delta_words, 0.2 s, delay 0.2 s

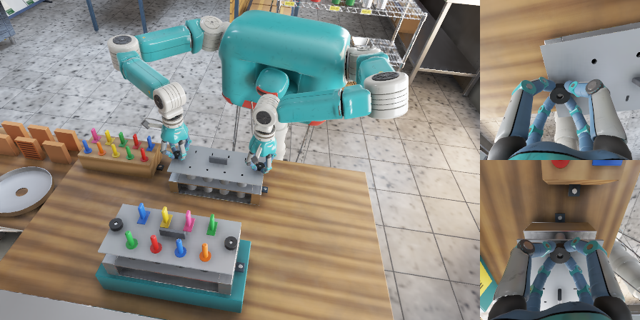R -167 694 718, 1 100 0, 80 -1 60, 22, tips 0 -17 122, 17 0 122, 0 18 122, -18 0 122. L 100 696 678, 1 100 0, -89 1 -45, 22, tips 0 18 122, 18 0 122, 0 -18 122, -18 0 122. Camera 810, 4 70 71, 100 -5 0

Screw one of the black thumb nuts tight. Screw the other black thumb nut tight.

R up 1 cw 49 close 16t500517491i475500484m500474484r524500486 L up 1 cw 51 close 15t500485492i478500487m500524486r524500486
